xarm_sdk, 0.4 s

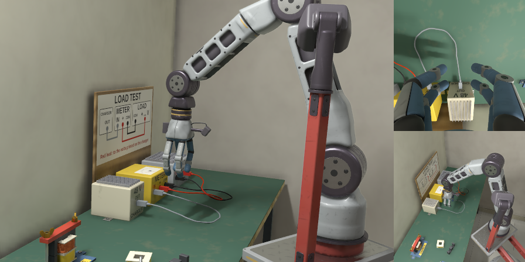R 700 203 164, 0 1 -100, -57 82 1, 45, tips 18 -31 146, 18 31 147, -18 31 146, -18 -30 147. Base. Camera -388 990 492, 78 -61 -16, -61 -79 6
arm.set_servo_cartesian([700.5, 203.3, 164.3, 179.6, 0.4, -145.4])
arm.set_gripper_position(305)
arm.move_thumb(18.1, -30.7, 146.5)
arm.move_index(18.4, 30.5, 146.7)
arm.move_middle(-18.4, 30.9, 146.4)
arm.move_ring(-18.4, -30.2, 146.5)
base.move(0.0, 0.0, 0.0)

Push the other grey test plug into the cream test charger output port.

arm.set_servo_cartesian([697.8, 201.5, 166.3, 179.6, 0.4, -145.4])
arm.set_gripper_position(304)
arm.move_thumb(18.1, -30.5, 146.4)
arm.move_index(18.4, 30.5, 147.0)
arm.move_middle(-18.4, 31.4, 146.1)
arm.move_ring(-18.4, -30.8, 145.9)
